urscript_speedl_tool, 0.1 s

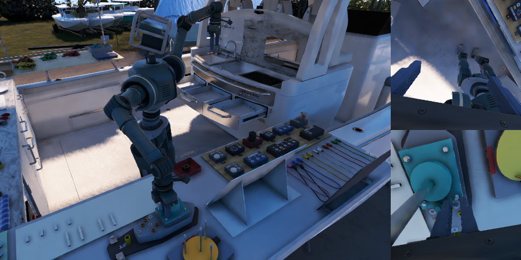R -113 747 668, 0 100 0, 56 0 -83, 15. L 115 330 1574, 0 100 0, -31 0 -95, 110. Base. Camera 865, 0 51 86, 100 0 0

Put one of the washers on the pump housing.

speedl(in_tool([0.000, 0.000, 0.000, 0.00, 0.00, 0.00]), a=5) # right
rq_move(235) # right
speedl(in_tool([0.000, 0.000, 0.000, 0.00, 0.00, 0.00]), a=5) # left
rq_move(0) # left
set_base([0.000, 0.000, 0.00])
